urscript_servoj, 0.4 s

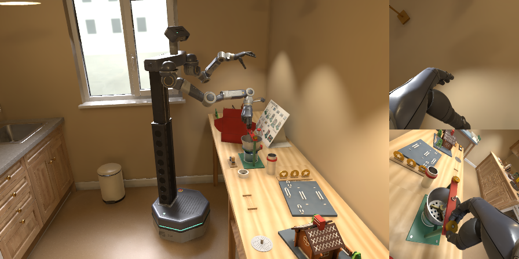R joints -17 64 -37 29 -1 -104 113, 611 -77 227, 0 0 -100, 12 -99 0, 21, tips 15 29 124, 23 64 125, 6 66 125, -10 43 56, -22 42 51. L joints 83 68 -54 119 32 -59 37, 520 420 599, 73 22 -64, -62 -19 -76, 96, tips 15 12 123, 21 -106 124, 4 -106 125, -13 -107 122, -28 -104 102. Torso joints 810. Base. Camera 907 -1926 942, -33 87 -37, 94 34 -4
servoj([-0.2948, 1.1234, -0.6385, 0.5113, -0.0187, -1.8236, 1.9688]) # right
rq_move(199) # right
set_thumb([0.015, 0.029, 0.124]) # right
set_index([0.023, 0.064, 0.125]) # right
set_middle([0.006, 0.066, 0.125]) # right
set_ring([-0.010, 0.043, 0.056]) # right
set_little([-0.022, 0.042, 0.051]) # right
servoj([1.4482, 1.1954, -0.9449, 2.0699, 0.5550, -1.0329, 0.6523]) # left
rq_move(0) # left
set_thumb([0.015, 0.012, 0.123]) # left
set_index([0.021, -0.106, 0.124]) # left
set_middle([0.004, -0.106, 0.125]) # left
set_ring([-0.013, -0.107, 0.122]) # left
set_little([-0.028, -0.104, 0.102]) # left
set_torso([0.810])
set_base([0.000, 0.000, 0.0000])

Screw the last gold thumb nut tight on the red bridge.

servoj([-0.1712, 0.9874, -0.7232, 0.8312, -0.0487, -1.7783, 1.7078]) # right
rq_move(189) # right
set_thumb([0.015, 0.026, 0.124]) # right
set_index([0.024, 0.067, 0.125]) # right
set_middle([0.006, 0.068, 0.125]) # right
set_ring([-0.011, 0.043, 0.055]) # right
servoj([1.4475, 1.1957, -0.9447, 2.0710, 0.5543, -1.0346, 0.6534]) # left
